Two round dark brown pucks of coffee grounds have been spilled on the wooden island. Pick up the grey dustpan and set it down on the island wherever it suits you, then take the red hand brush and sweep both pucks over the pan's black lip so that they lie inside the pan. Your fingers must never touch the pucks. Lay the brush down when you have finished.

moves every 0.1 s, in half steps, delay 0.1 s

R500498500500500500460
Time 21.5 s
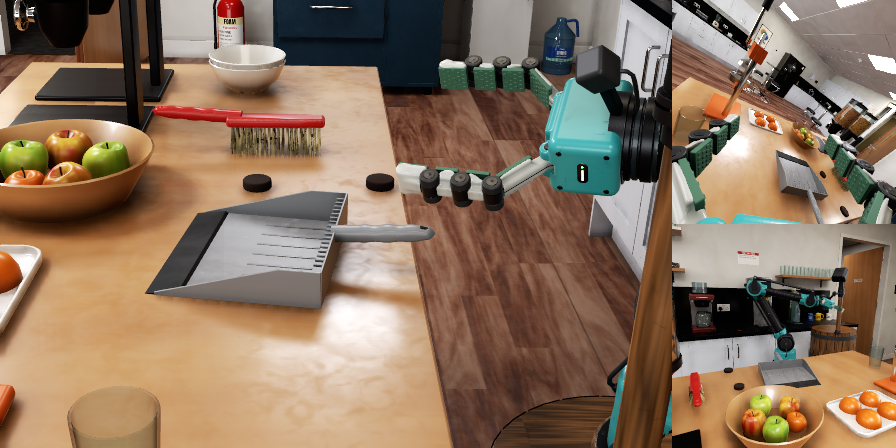C525 R520564438407507536531461587116

R496506507496504499460
R486518519489508495460
R477532537482516491500
R472544554472524488460
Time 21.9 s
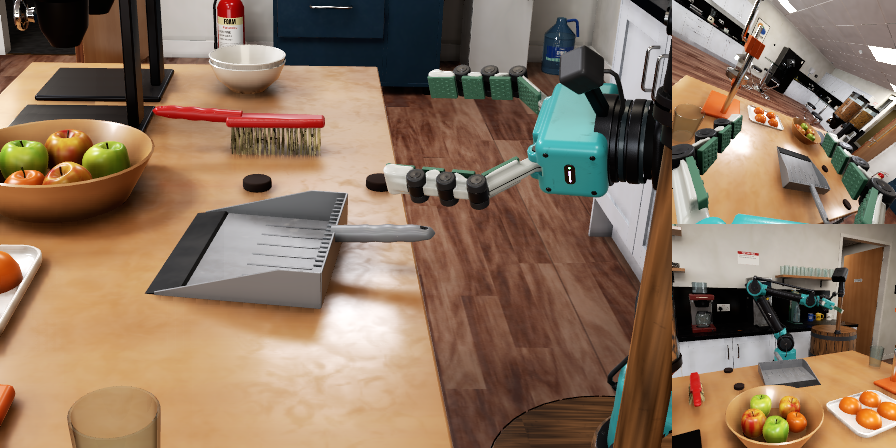C525 R518566442409511540534465587106

R473552565465528486460
R475556572460532486500
R479556573460536488500
R484554570459538492500
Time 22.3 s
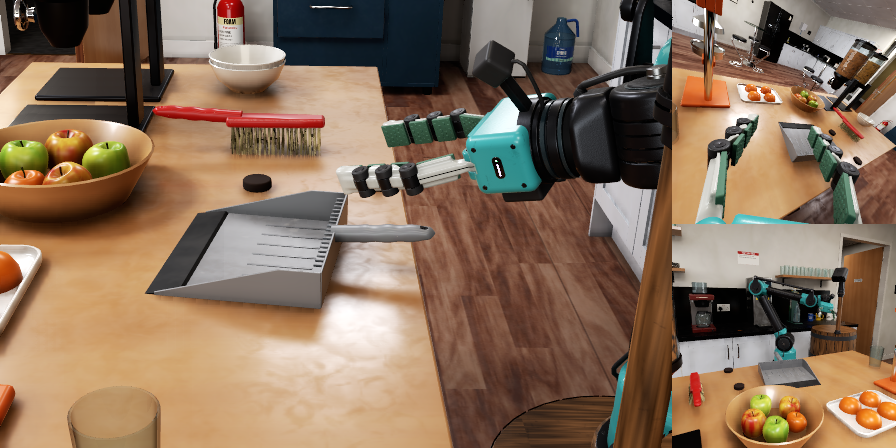C525 R512578456422532553551484584071

R491550566458538494500
R494546563458538494500
R497544560459540496500
R500540558461540499500
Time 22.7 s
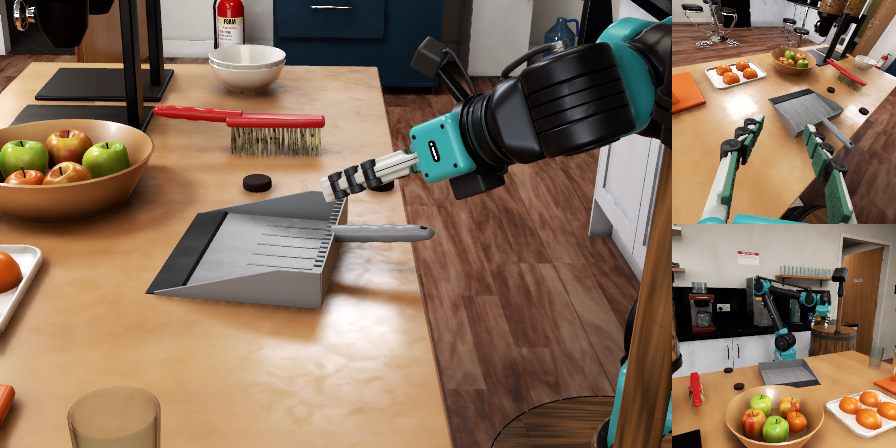C525 R509591473443555560576508565060

R503538553462540501500
R504534549462542503500
R505532547463542506500
R506530545465542506500
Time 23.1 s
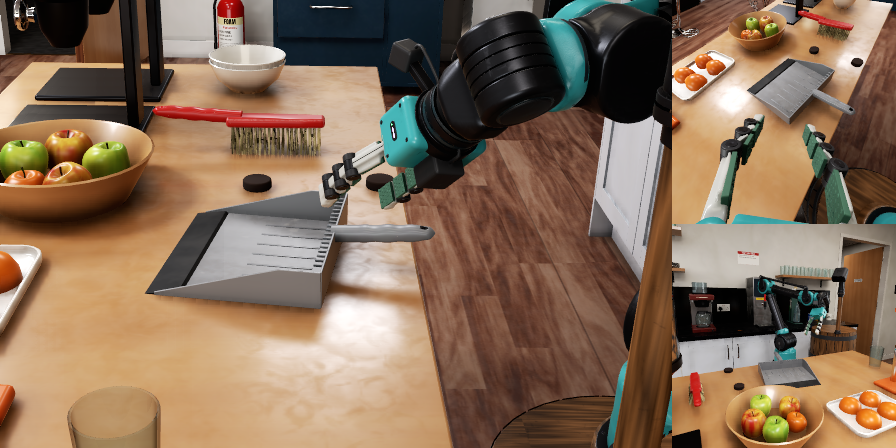C525 R510599484459571557591525534060

R506526543465544506500
R507524540466544509500
R508522538468544509500
R506520537468544509500
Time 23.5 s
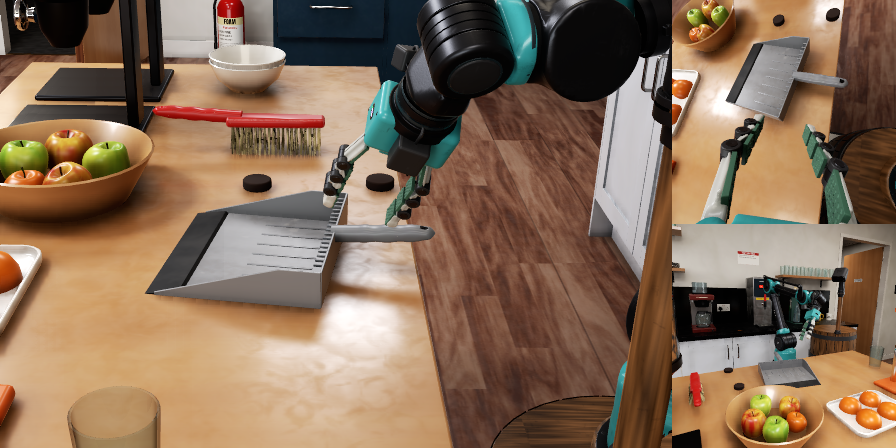C525 R511604492471582549594534500060

R504518537469544512500
R504516537469544512500
R504514535469544512500
R504512535471544512500
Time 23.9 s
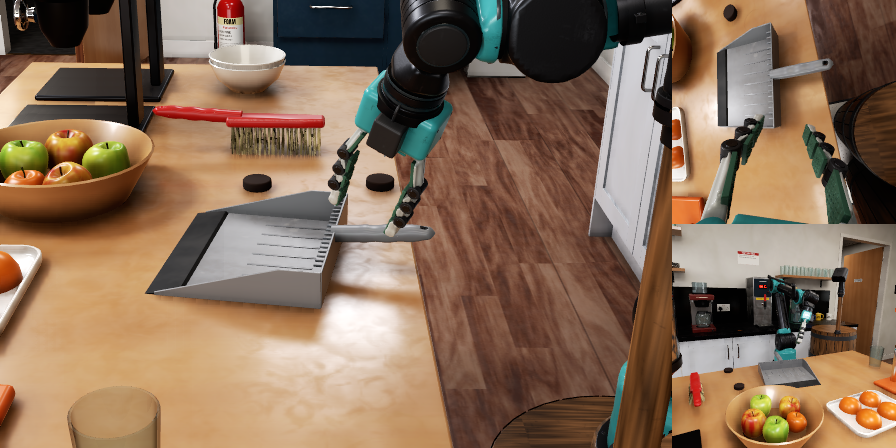C525 R512609501478591536584536460060

R504512535473544513500
R502512536473546515500
R502510536473546515500
R501508538475546516500
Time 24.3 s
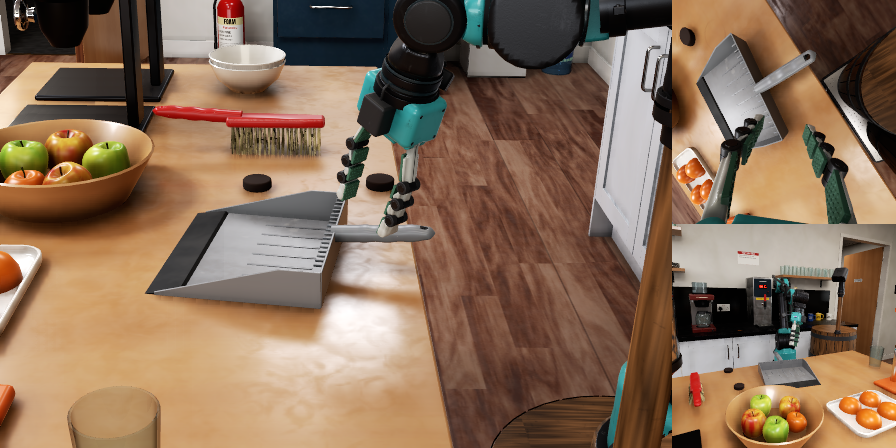C525 R513612509478595523561531427060

R501506540475546516500
R501506540475546516500
R503506540477546516500
R504504543476546518500
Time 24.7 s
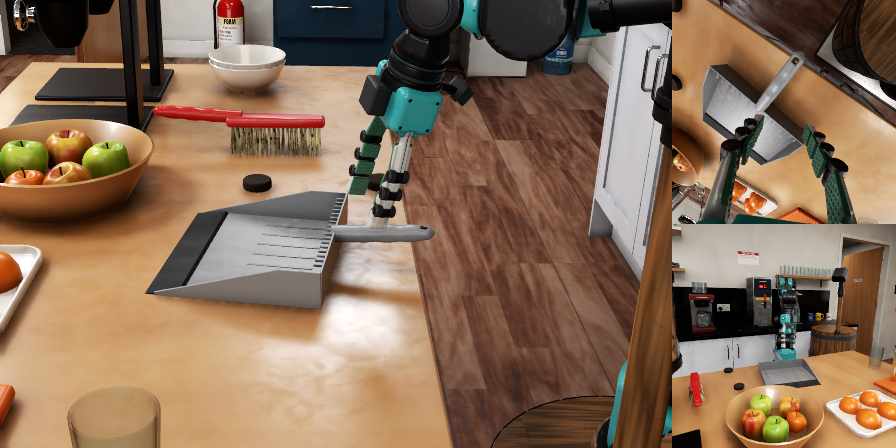C525 R513614519472595511523518404060

R504504543478542517500
R505504539481538515500
R504502530484530512500
R502500521489522509500
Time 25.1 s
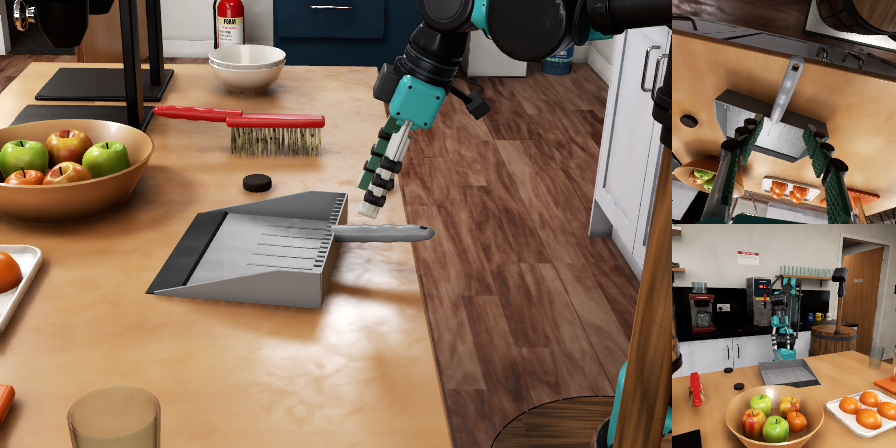C525 R514615527464593505496504400060

R502498513494514505500
hold
hold
hold
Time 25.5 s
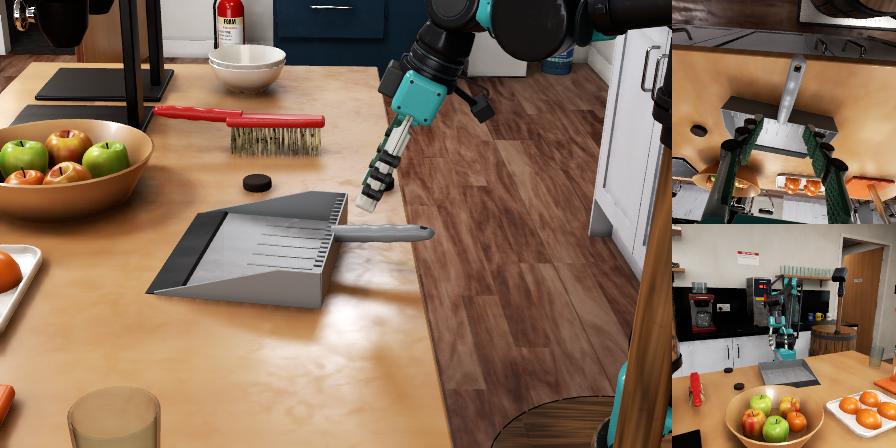C525 R514615529461592505487500401060

hold
hold
R501498498
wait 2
R498500499
R494514500
R489532501
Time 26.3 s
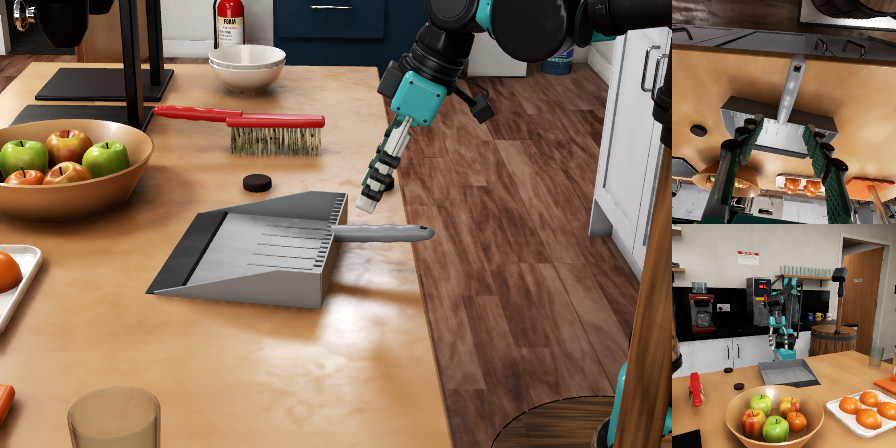C525 R514616529462592505487500401060

R485548502
R480558503
R480556503
R483546501500500500460
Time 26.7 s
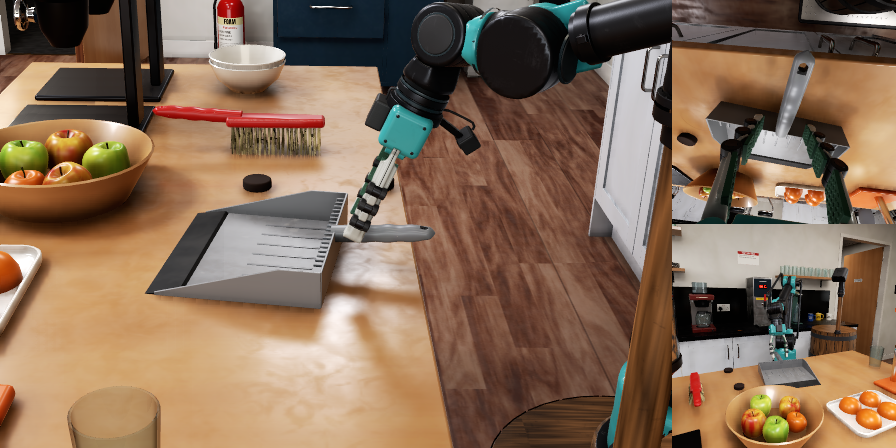C525 R510629530461592505488500401060

R485536500500500500460
R489528501500500500460
R494514500
hold
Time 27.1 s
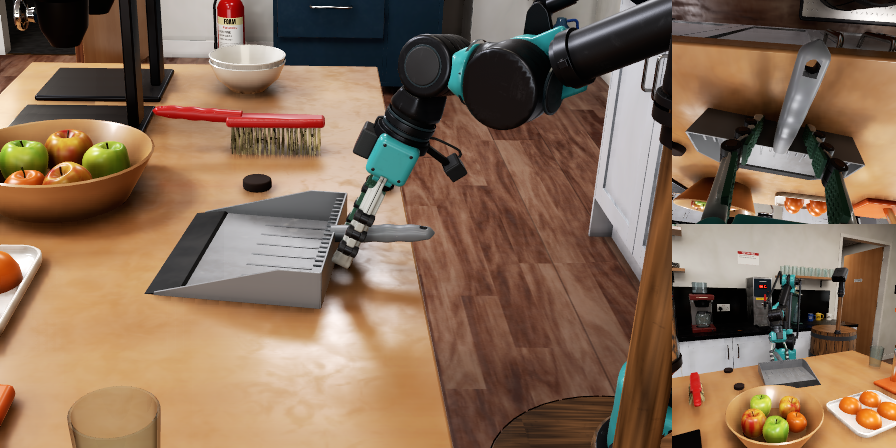C525 R507635530461592505487500401060

hold
hold
R500498500500500500460
R500498500500500500460
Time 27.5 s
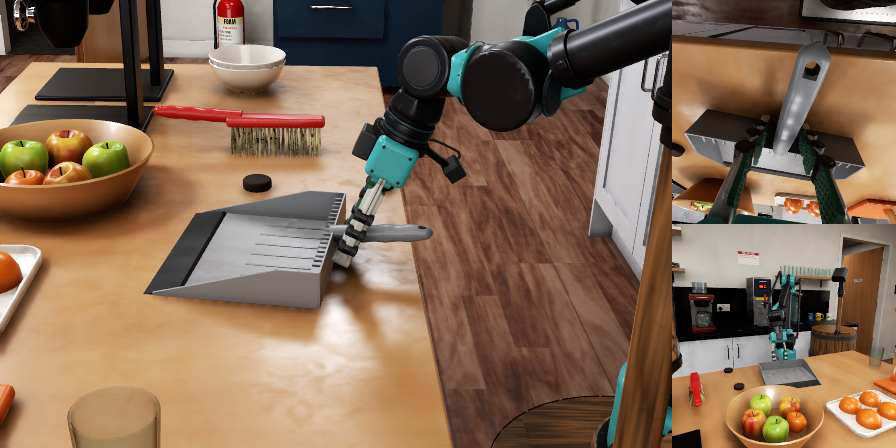C525 R507635530461592505487500401033

hold
R501498498
hold
hold
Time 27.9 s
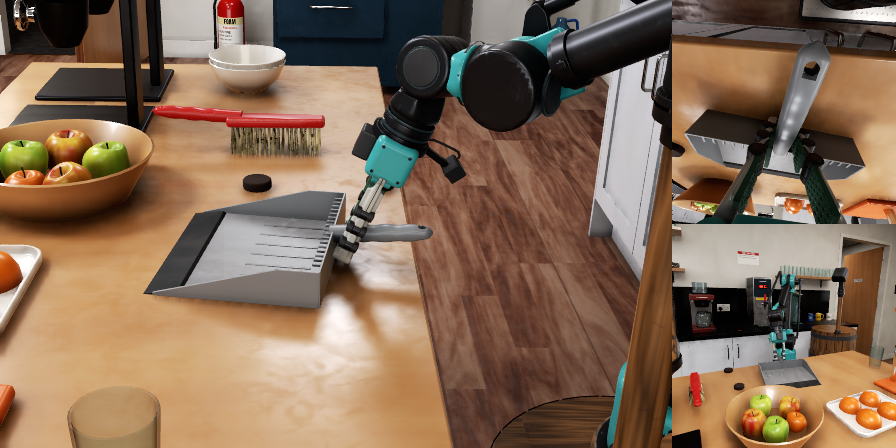C525 R507635530461592505487500401020

R501480498
R501458498500502500500
R499436496499506502500
R496424491501512502500
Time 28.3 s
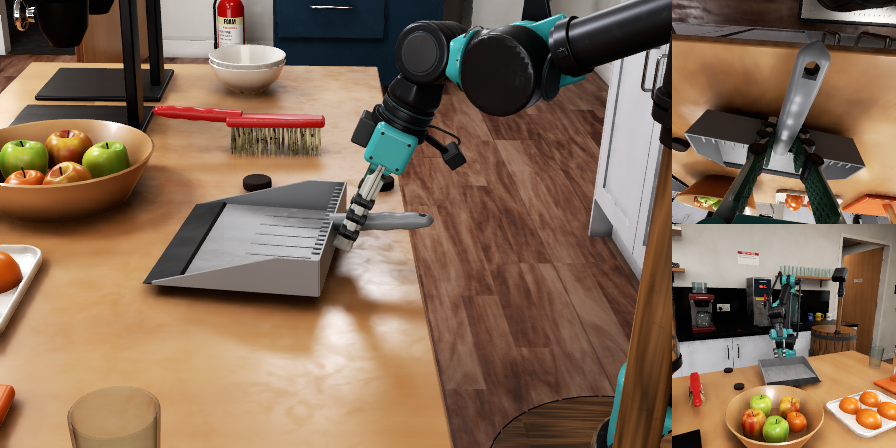C525 R507627530462592505485500401020

R494440484501522502500
R492466479501530502500
R490484476499534502500
R489494474499534502500
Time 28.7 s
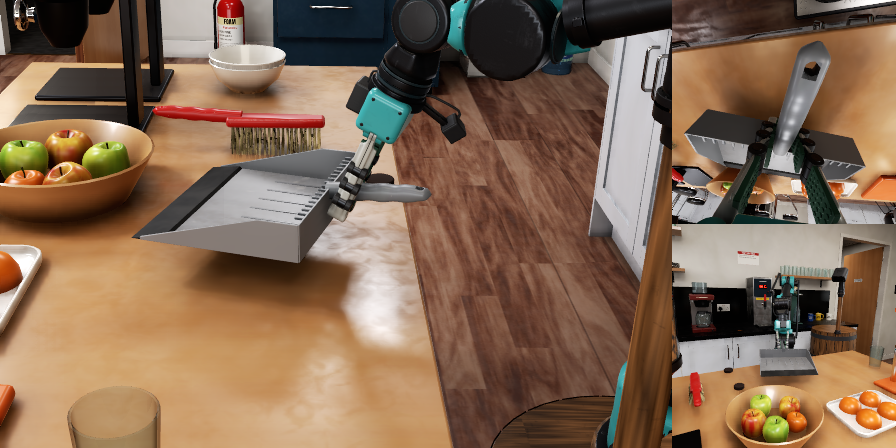C525 R506619527464592513467501405020

R491498474499534504500
R491496474499532504500
R491496474499532504500
R491498474499534502500
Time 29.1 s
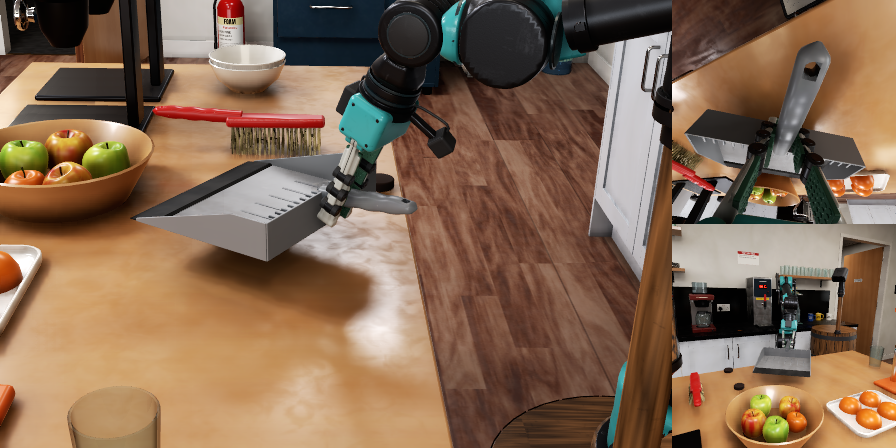C525 R503619521469592523441500420020

R491498474499534502500
R489496474499534502500
R489498472499536502500
R490498470499540502500
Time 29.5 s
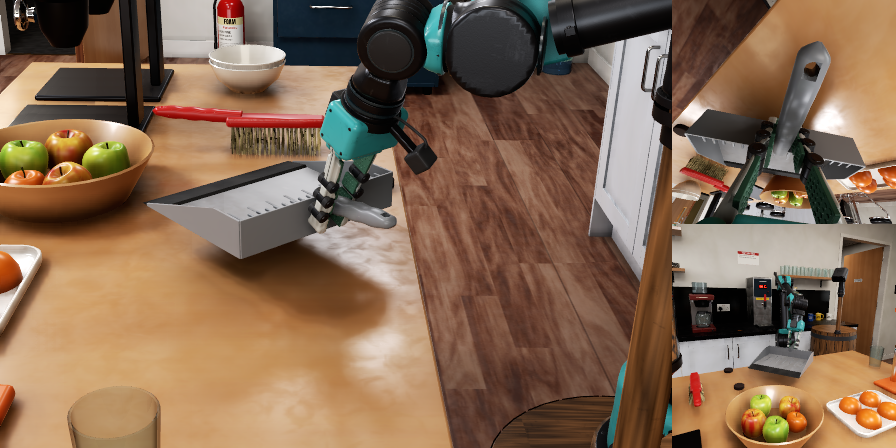C525 R501619516475592530423500436020

R490496470499542502500
R488496469500542500500
R489498468500542500500
R489500468500544500500
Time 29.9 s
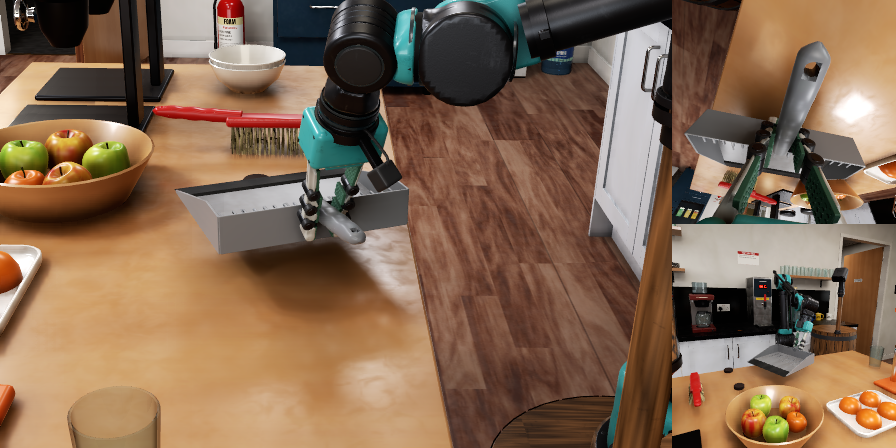C525 R498619508488592537405500469020

R489510468501544502500
R490524470501538502500
R495534482500524500500
R498534493
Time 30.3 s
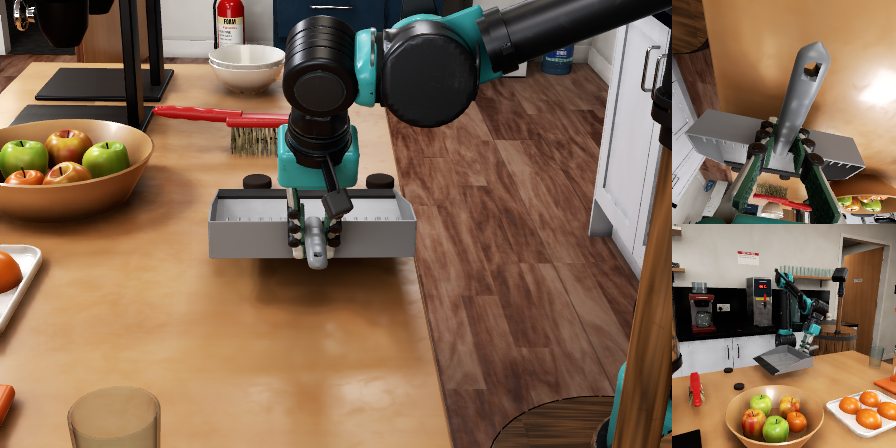C525 R496624503498592539400500497020

R501520498500502500500
hold
hold
hold
R501512498
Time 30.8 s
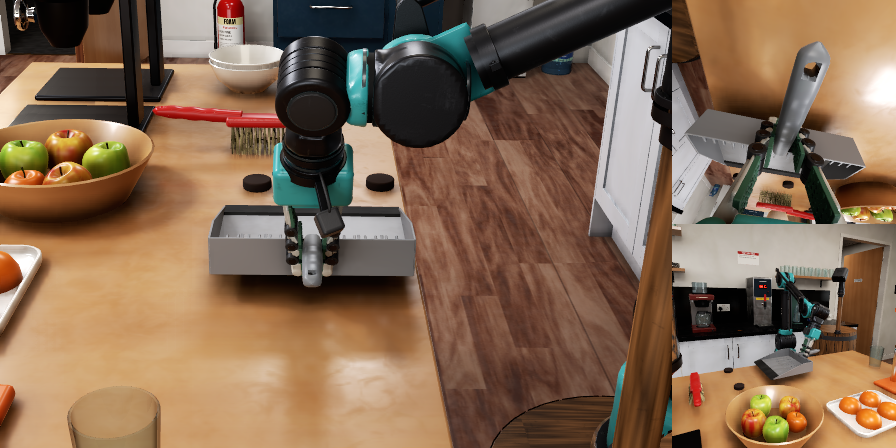C525 R496627503499592538400500498020

R501530498504500499500
R501534498
R500530500500502500528
R502516501
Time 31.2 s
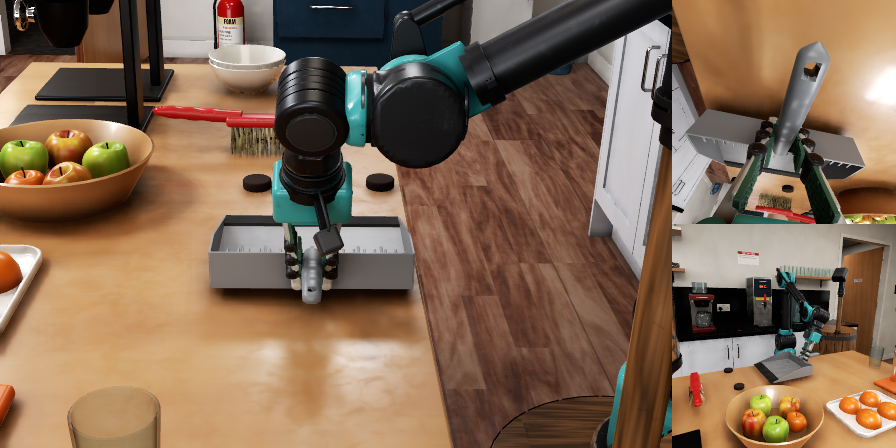C525 R496633502499592539400500498020

R502502499
hold
hold
hold
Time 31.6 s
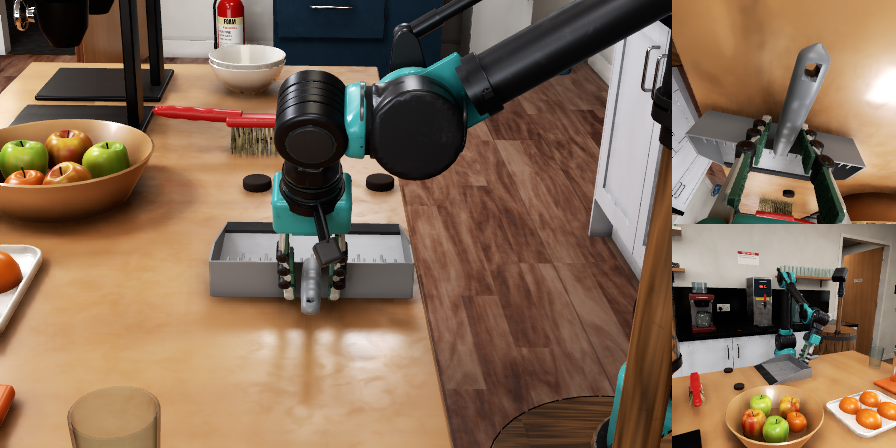C525 R496635502499592539400500499045

hold
hold
R501478498500500500512
R501456496
R502432494
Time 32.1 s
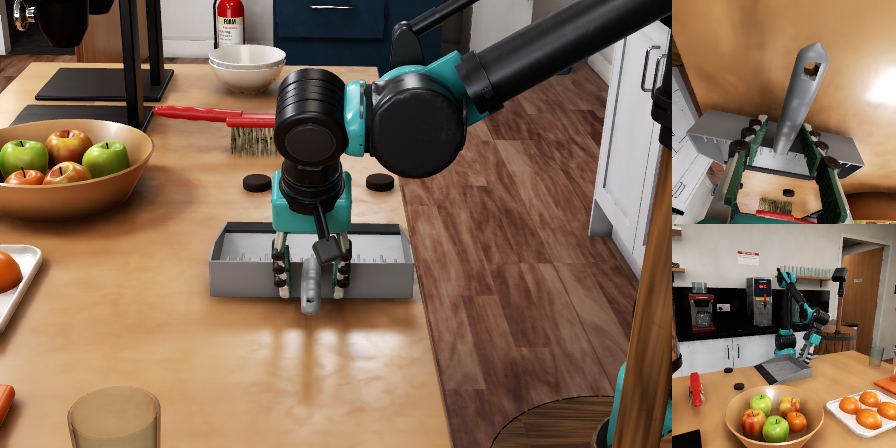C525 R496633502500592539400500499048

R500414500502498501500
R494410521502490501500
R487420546500482500500
R478448575502474501500
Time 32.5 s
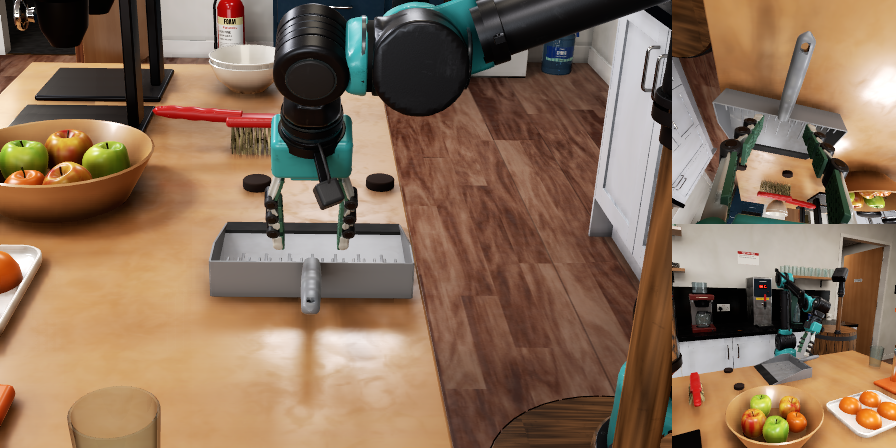C525 R496617504498592539400500495060

R471476594502468501500
R468492603502464501500
R469496606504464501500
R472498604504464501500
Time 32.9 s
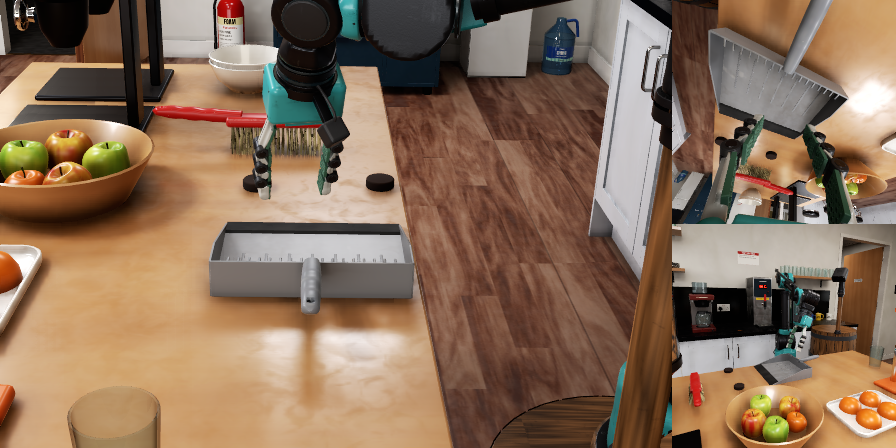C525 R490610522490592537404500473060

R470498604503464503500
R470498604503466503500
R470498604504466501500
R470498604504464501500
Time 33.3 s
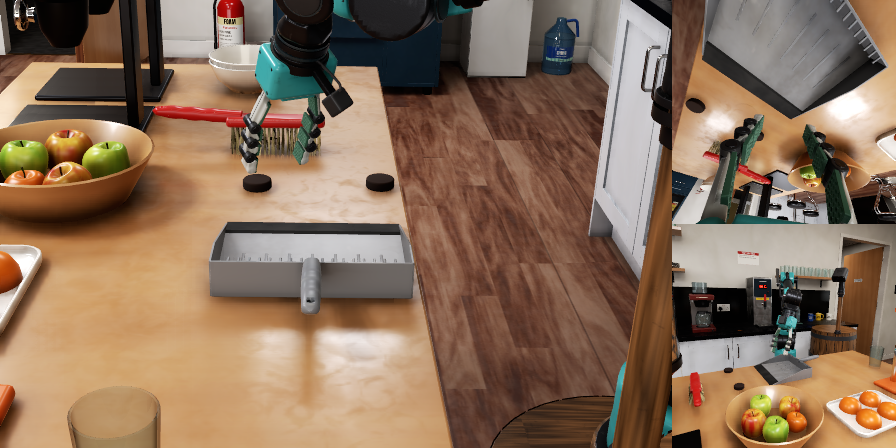C525 R482610548479592533416500446060

R470498604503464503500
R472498604503466503500
R472498604502466501500
R470498604502466501500
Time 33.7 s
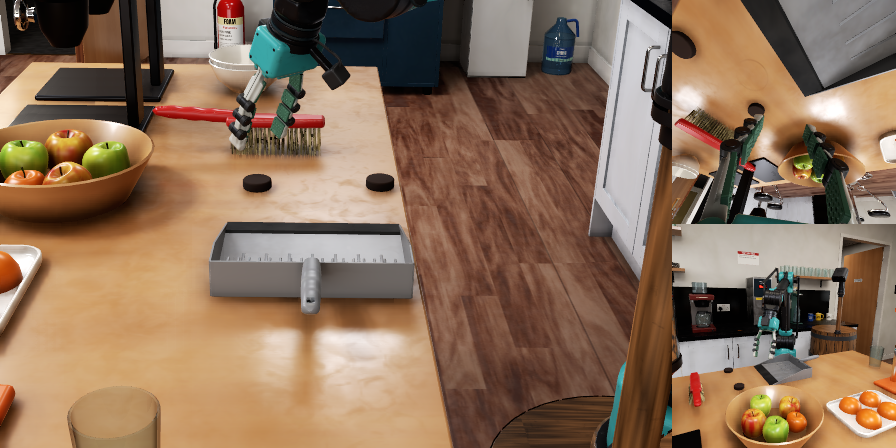C525 R476610567470591528431500428060

R470498604501466502500
R472498602503466503500
R472498602503466503500
R473496600501466502500
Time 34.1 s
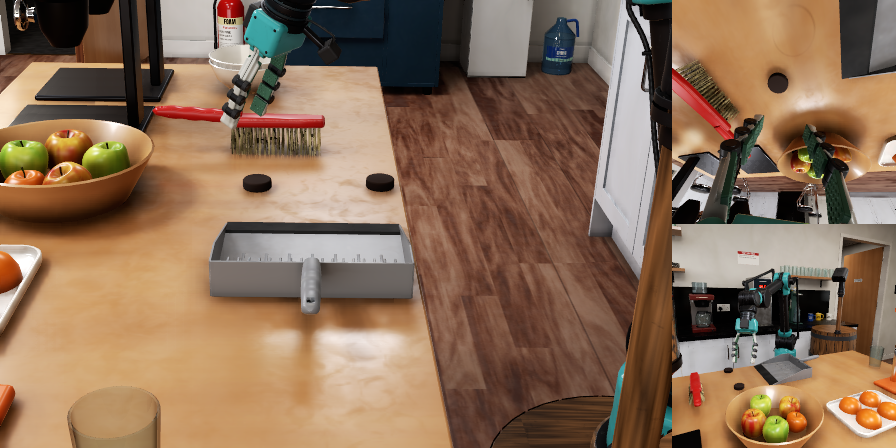C525 R468610593463591518455500411060

R473496600502466501500
R471496600502466501500
R471498600501466502500
R475498593501468502500
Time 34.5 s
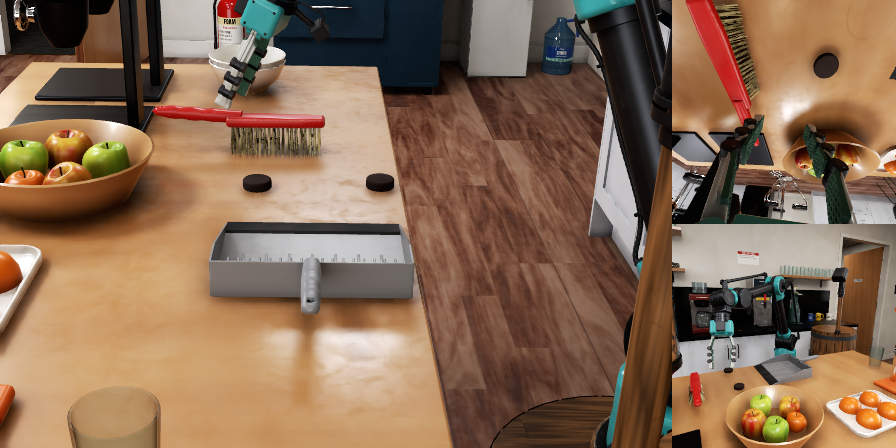C525 R462610615459591508480500402060

R478498581501472502500
R485496560501480502500
R491496539501486502500
R497496518
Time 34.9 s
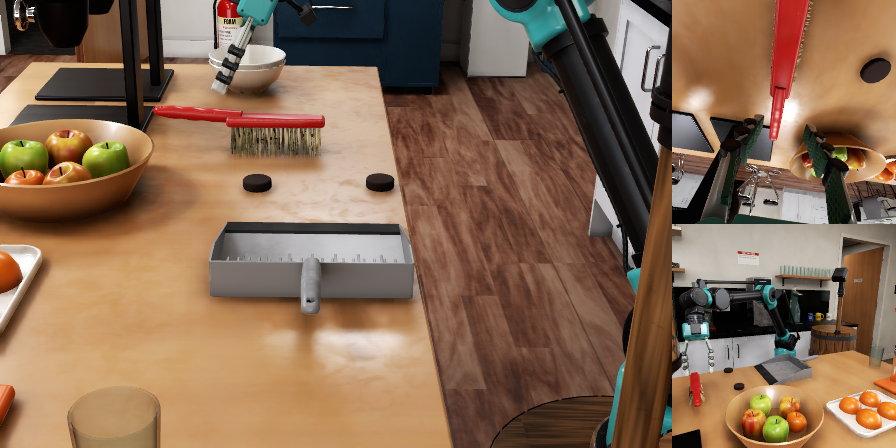C525 R457610630458591500498500400060

hold
hold
hold
R501496498
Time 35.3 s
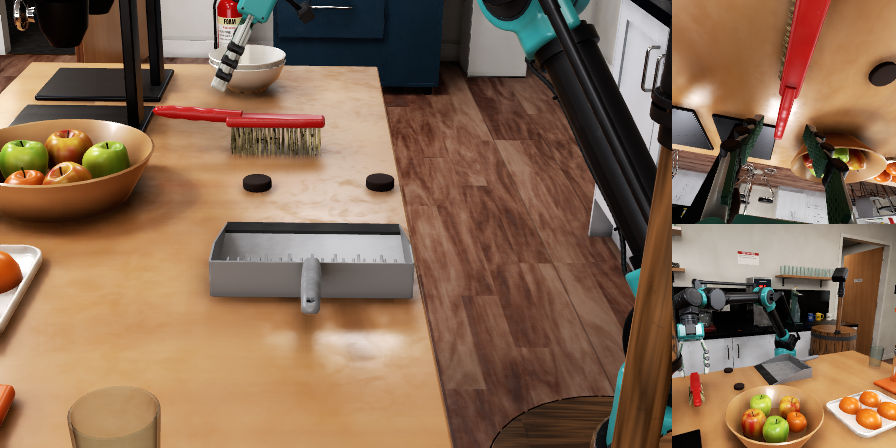C525 R457610633457590499501500400060

R499504498
R494520498
R488538499500498500500
R484550499
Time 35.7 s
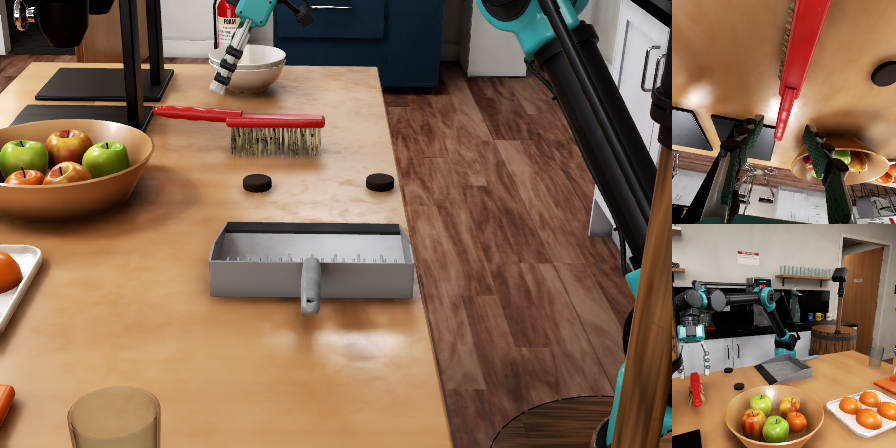C525 R456612633457590500501500400060

R482554499
R482548499
R485536500500500500460
R488528499500500500460
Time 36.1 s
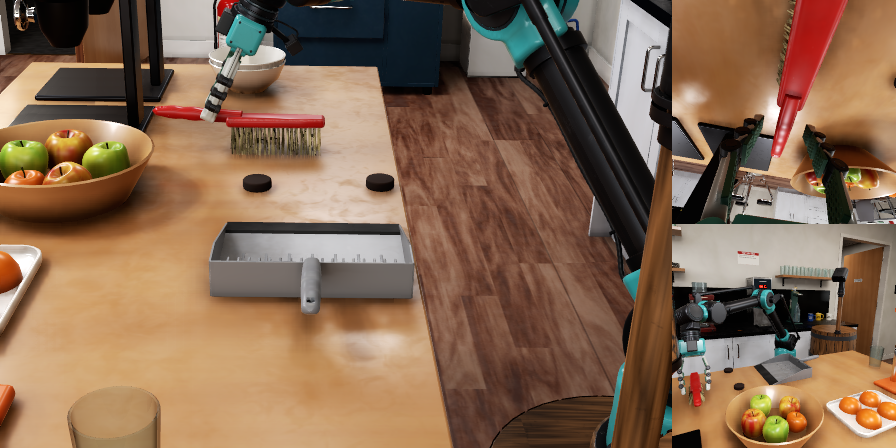C525 R451625633457590499502500400060

R490518497500500500460
R497506497
hold
R502494499500500500460
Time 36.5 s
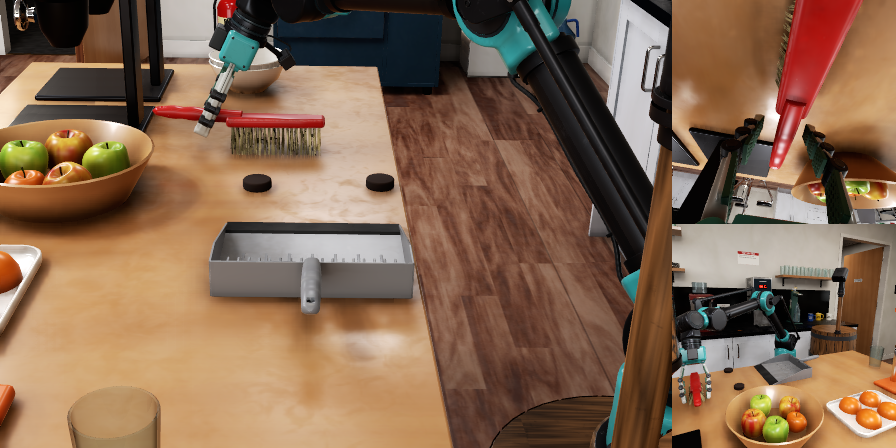C525 R449629633457590499502500400051

R502496499500500500460
R502496499500500500468
hold
hold
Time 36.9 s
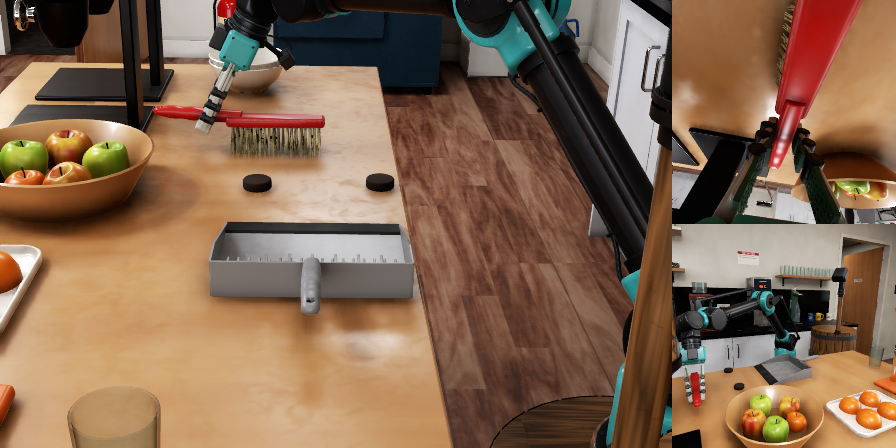C525 R449629633457590499502500400021

hold
hold
hold
R503494497
hold
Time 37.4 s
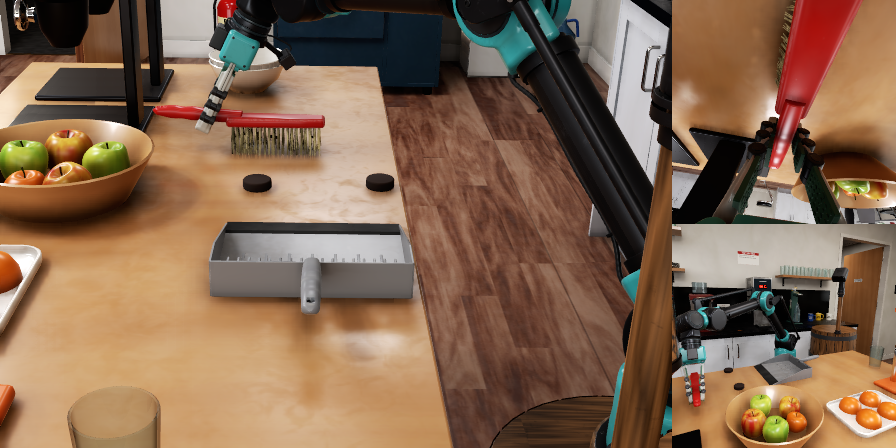C525 R449629633457590499502500400020

hold
R502494499
hold
R502492499
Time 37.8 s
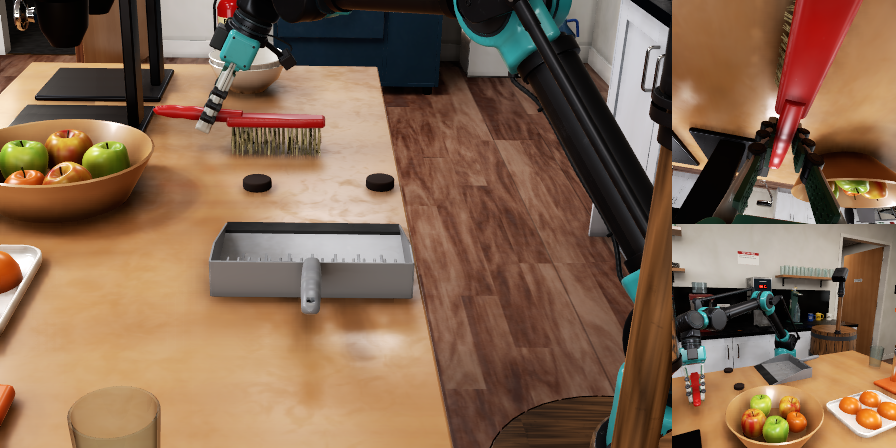C525 R449629633457590499502500400020

R503478497
R505462497
R516446494500502500500
R531440488500506500500
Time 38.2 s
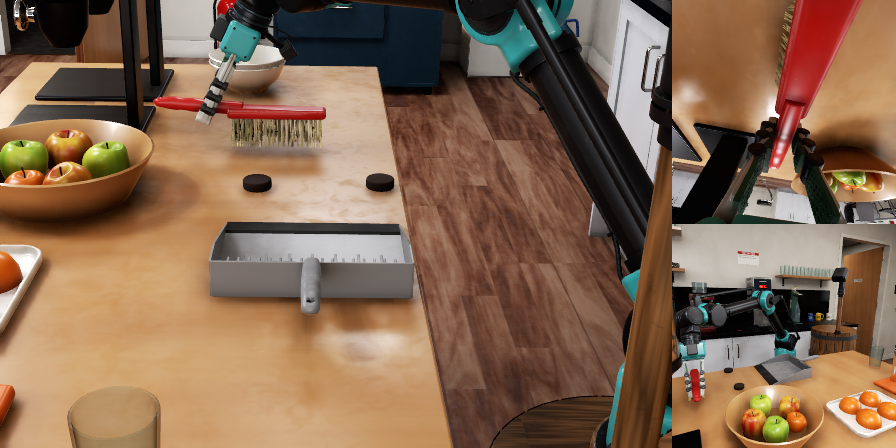C525 R450624633457590499502500400020

R556458479502512499500
R579482473501516498500
R592496469501518498500
R591500468499518498500
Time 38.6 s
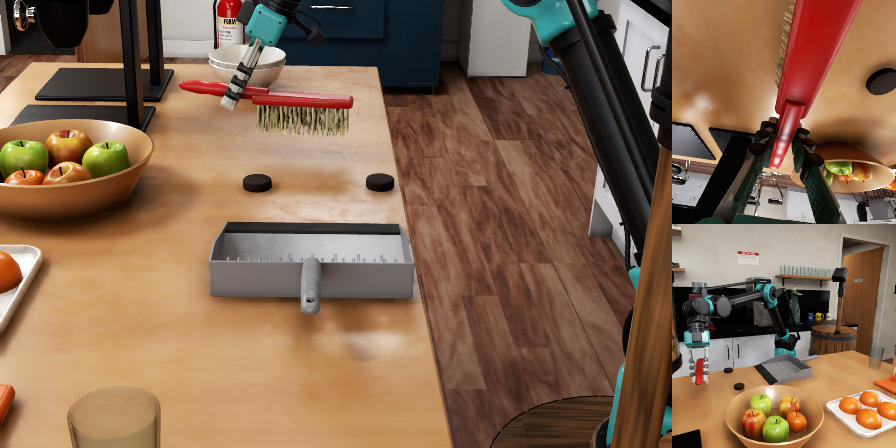C525 R463618629456590504492500400020

R582500470499516498500
R574500474499514498500
R558500479499512496500
R542498485499508496500
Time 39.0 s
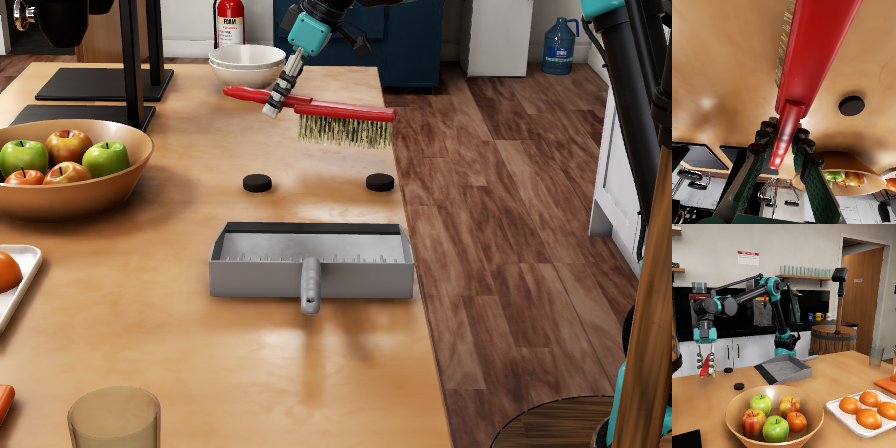C525 R480619623457590509480500402020

R523498492501504498500
hold
R501496498499500498500
hold
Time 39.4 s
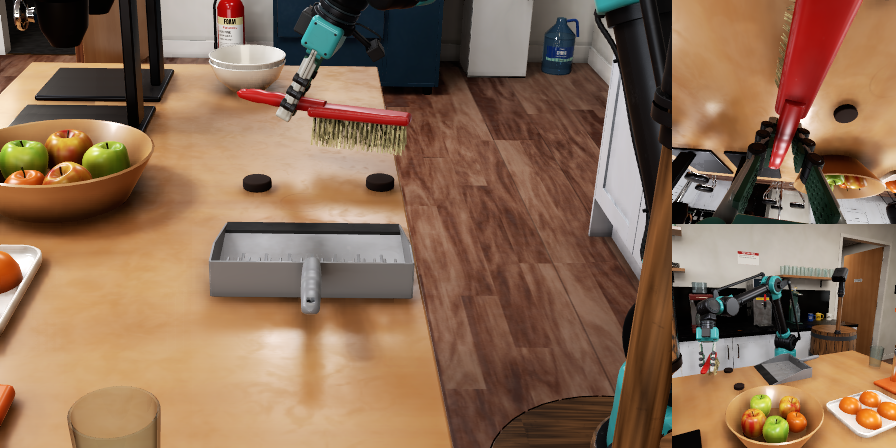C525 R484619621458590510477500403020

hold
hold
R502494499
R502504494
R501522490
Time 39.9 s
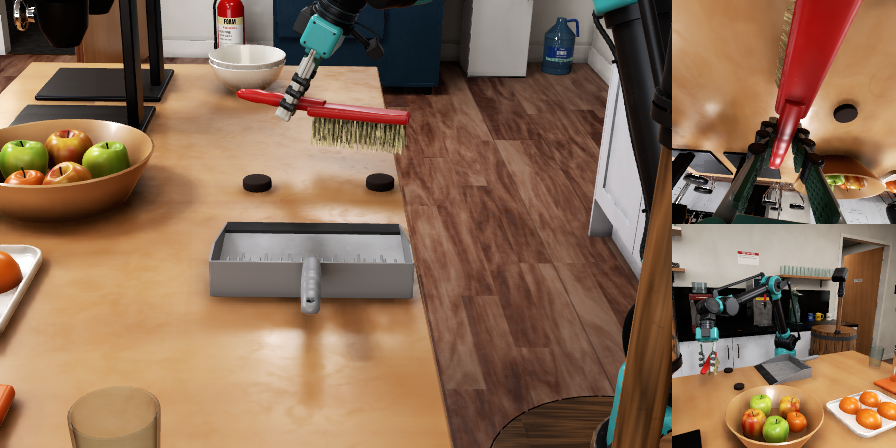C525 R484619622458590510477500403020

R498532479501502498500
R494534463501504498500
R488524447501504498500
R485508431499504498500
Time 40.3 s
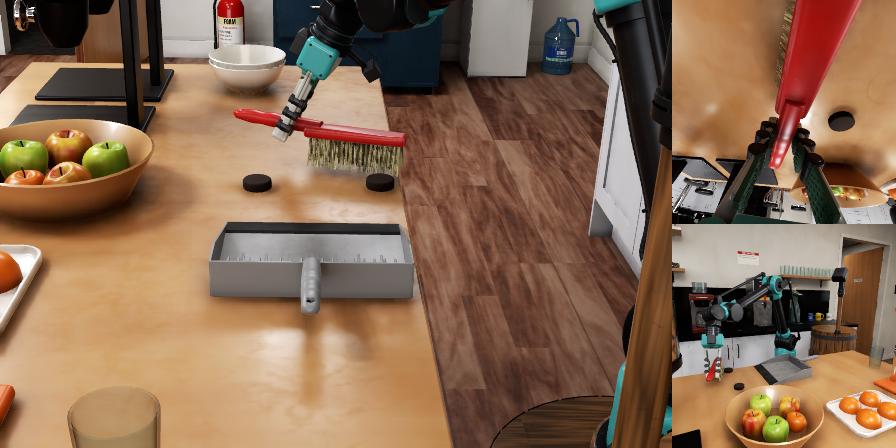C525 R482627616458590511475500403020

R482496420
R480494417
R480496417500494500500
R482496418500490500500
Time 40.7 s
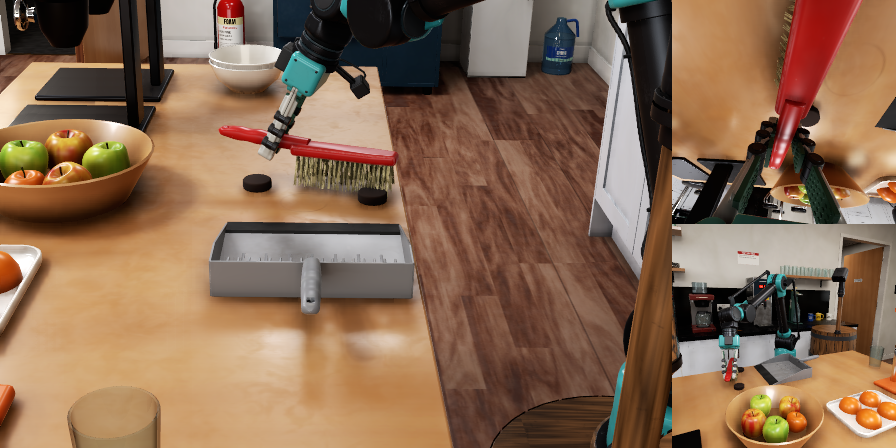C525 R477628596458590511475501403020

R484494418498488499500
R485494423498486499500
R490496428498484499500
R492496433499484498500
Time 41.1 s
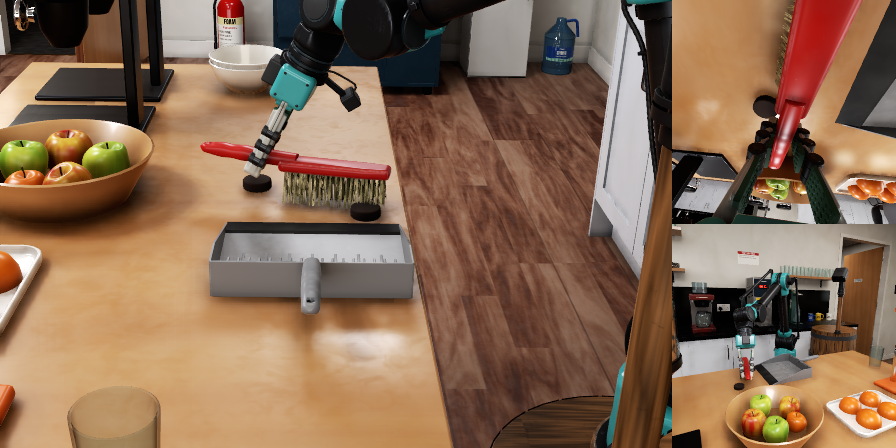C525 R474628582457590508483500401020

R496494436499484498500
R498492437500484500500
R498492437500486500500
R499492437
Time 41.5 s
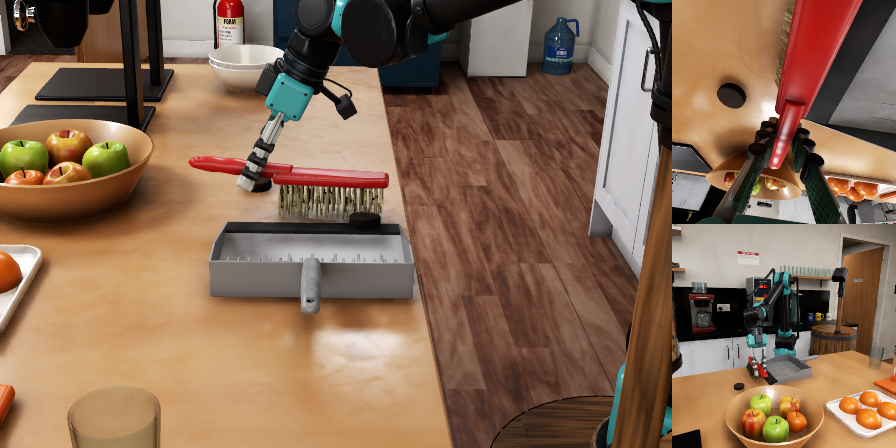C525 R473627566457590502496501400020

R499492437
R501494438
R499496437
R499496437
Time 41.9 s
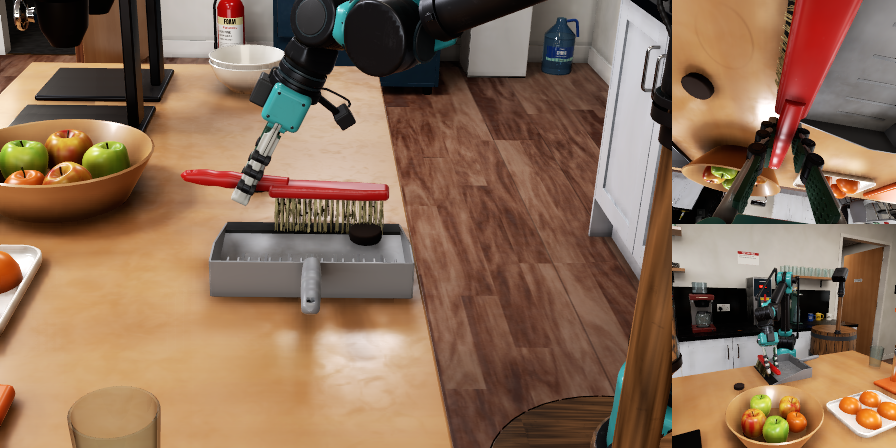C525 R472627554457590502497501400020

R499494446
R502494457498498499500
R502486478
R501470498
